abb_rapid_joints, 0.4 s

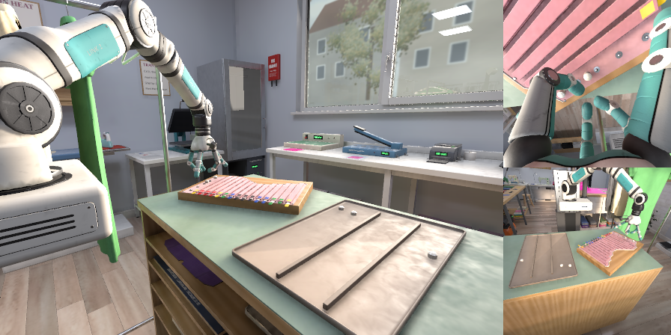R joints -36 50 72 0 58 -82, 592 390 75, 0 0 -100, -47 88 0, 23, tips 0 -20 133, 113 -36 129, 11 15 132, -11 16 132, -110 -36 132. Torso joints 706. Base. Camera 108 -492 299, 62 75 -21, 77 -64 -2
MoveAbsJ [-36.2,49.9,72.3,0.1,57.9,-81.8], vmax, fine, tool0;
g_MoveTo 22.7;
Set_thumb [0.0,-20.0,132.6];
Set_index [112.7,-36.2,129.1];
Set_middle [11.0,15.3,132.4];
Set_ring [-11.3,15.5,132.4];
Set_little [-109.7,-35.5,132.1];
Set_torso [706.3];
Set_base [0.0,0.0,0.0];

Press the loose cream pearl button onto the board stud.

MoveAbsJ [-36.5,50.1,74.1,-2.6,55.9,-79.9], vmax, fine, tool0;
Set_thumb [0.0,-20.8,132.8];
Set_index [112.8,-36.1,129.0];
Set_middle [10.8,15.3,132.4];
Set_ring [-11.1,15.5,132.5];
Set_little [-112.8,-36.6,128.8];
Set_base [0.0,0.1,0.0];
